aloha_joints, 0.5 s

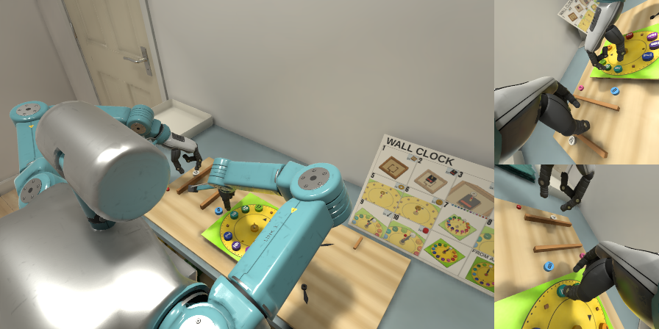R joints 116 6 -110 103 62 -55 78, 476 91 100, -1 0 -100, 83 57 -1, 21, tips 15 22 124, 15 72 125, 6 44 74. L joints 132 74 -121 125 84 -48 20, 474 261 146, 0 -1 -100, -83 56 -1, 19, tips 15 -23 125, 16 -71 125, 6 -43 74. Torso joints 227. Base. Camera -8 -421 801, 58 52 -62, 64 -77 -4
[2.298, 1.289, -2.105, 2.187, 1.468, -0.844, 0.347, 0.20, 0.015, -0.023, 0.125, 0.016, -0.071, 0.125, 0.006, -0.043, 0.074, 2.018, 0.100, -1.917, 1.806, 1.076, -0.959, 1.357, 0.22, 0.015, 0.022, 0.124, 0.015, 0.072, 0.125, 0.006, 0.044, 0.074, 0.227, 0.000, 0.000, 0.000]

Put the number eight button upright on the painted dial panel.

[2.326, 1.353, -2.116, 2.141, 1.561, -0.868, 0.173, 0.20, 0.015, -0.023, 0.125, 0.015, -0.071, 0.125, 0.006, -0.043, 0.074, 1.900, -0.067, -1.857, 1.604, 1.048, -1.009, 1.305, 0.21, 0.015, 0.022, 0.124, 0.015, 0.072, 0.125, 0.006, 0.043, 0.074, 0.226, 0.000, 0.000, 0.000]
